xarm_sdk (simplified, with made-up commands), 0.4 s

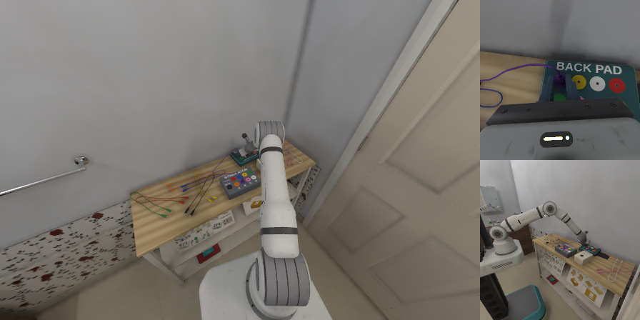R 816 -137 59, 63 31 -71, 44 -90 0, 20. Base. Head -18 43. Camera 3 124 792, 69 -23 -68, -31 -95 0
arm.set_servo_cartesian([816.2, -137.0, 58.5, -179.9, -44.9, 25.8])
arm.set_gripper_position(158)
base.move(0.0, 0.0, 0.0)
head.move(-18.2, 43.2)

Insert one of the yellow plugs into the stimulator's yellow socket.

arm.set_servo_cartesian([791.6, -149.5, 98.6, -181.2, -38.7, 28.0])
